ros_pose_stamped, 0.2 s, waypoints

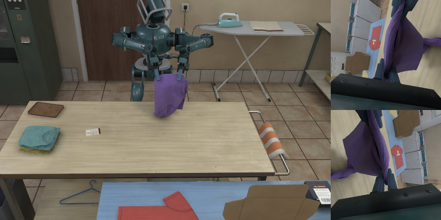R 706 29 1137, 80 21 -56, 57 0 82, 9. L 708 154 1138, 80 -21 -56, -58 0 -82, 10. Base. Camera 2251 -14 2050, -80 5 -59, 4 100 3
right_pose: {position: {x: 0.7058, y: 0.0286, z: 1.1373}, orientation: {x: 0.588, y: 0.660, z: 0.391, w: 0.257}}
right_gripper: {position: 0.0094}
left_pose: {position: {x: 0.7078, y: 0.1536, z: 1.1376}, orientation: {x: -0.590, y: 0.658, z: -0.391, w: 0.257}}
left_gripper: {position: 0.0104}
base: {forward: 0.0000, left: 0.0000, turn_left: 0.000}

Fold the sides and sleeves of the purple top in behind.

right_pose: {position: {x: 0.7058, y: 0.0285, z: 1.1378}, orientation: {x: 0.589, y: 0.660, z: 0.392, w: 0.256}}
right_gripper: {position: 0.0075}
left_pose: {position: {x: 0.7067, y: 0.1532, z: 1.1378}, orientation: {x: -0.590, y: 0.658, z: -0.391, w: 0.257}}
left_gripper: {position: 0.0070}
base: {forward: 0.0007, left: 0.0000, turn_left: 0.000}
